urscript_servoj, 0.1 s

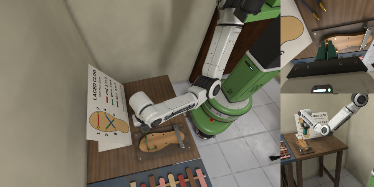R joints -67 36 42 86 -18 -109 -69, 764 308 114, 0 13 -99, -100 -4 0, 11. Torso joints 560. Base. Camera 772 520 790, -2 -53 -85, -98 16 -7
servoj([-1.1688, 0.6218, 0.7362, 1.4927, -0.3076, -1.9008, -1.2006])
rq_move(226)
set_torso([0.560])
set_base([0.000, 0.000, 0.0000])

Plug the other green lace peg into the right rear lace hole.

servoj([-1.2583, 0.6016, 0.7783, 1.6085, -0.3501, -1.9879, -1.1465])
rq_move(234)
set_base([0.000, 0.000, -0.0002])
